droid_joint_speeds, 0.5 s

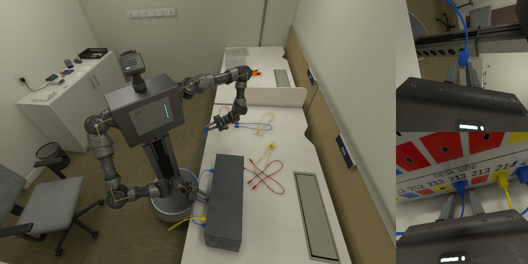R joints 35 16 -79 96 -12 -48 -125, 469 76 56, 48 53 -69, 74 -67 0, 34. L joints 52 89 -118 115 -42 45 -128, 76 362 169, -37 -86 -34, -48 -14 87, 20. Torso joints 811. Base. Camera 924 -139 1127, -63 31 -71, 52 85 -9

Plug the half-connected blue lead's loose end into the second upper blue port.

[0.07, 0.30, 0.19, 0.78, -0.66, -0.31, 0.52, 0.69, -0.01, -0.35, 0.10, -0.23, -0.01, 0.52, 0.36, 1.00, 0.000, 0.000, 0.000, 0.000]
